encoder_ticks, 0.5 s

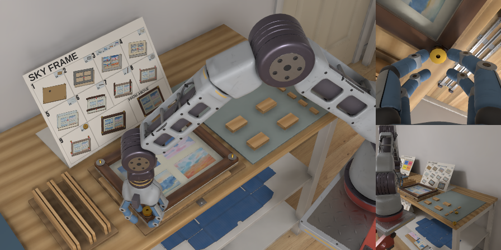R joints -47 44 93 0 43 -158, 697 445 861, 0 0 -100, -90 -43 0, 27, tips 18 -22 147, 18 21 147, -18 21 146, -18 -21 146. Torso joints 403. Base. Camera 155 914 1919, 45 -53 -72, -76 -65 0
1510,2547,3110,2045,2536,251,27,18,-22,147,18,21,147,-18,21,146,-18,-21,146,403,0,0,2048

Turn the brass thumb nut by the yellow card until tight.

1508,2543,3119,2045,2530,121,27,18,-22,147,18,21,146,-18,21,146,-18,-21,147,403,0,0,2048
